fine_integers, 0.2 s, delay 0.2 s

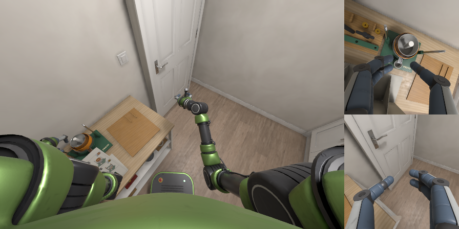R 660 -56 298, 87 3 -49, 5 -100 1, 33, tips 0 -26 145, 12 24 147, -12 25 146. L 273 634 278, 28 28 -92, 92 -36 18, 36, tips 0 27 146, 12 -26 147, -12 -26 147. Base. Head 2 58. Camera 101 4 929, 53 2 -85, 3 -100 0
65993,-5598,29827,-26997,-725,-15785,3298,0,-2562,14519,1152,2429,14654,-1152,2463,14620,27342,63385,27789,-24633,-17399,-6174,3572,0,2698,14551,1151,-2584,14659,-1152,-2584,14659,0,0,0,341,10129

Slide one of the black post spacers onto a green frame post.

65999,-5594,29828,-26995,-715,-15791,3291,0,-2569,14515,1152,2482,14646,-1152,2474,14613,20656,71492,22797,-22679,-20688,-3825,3609,0,2738,14598,1152,-2618,14666,-1151,-2618,14666,5,4,-3,344,10128
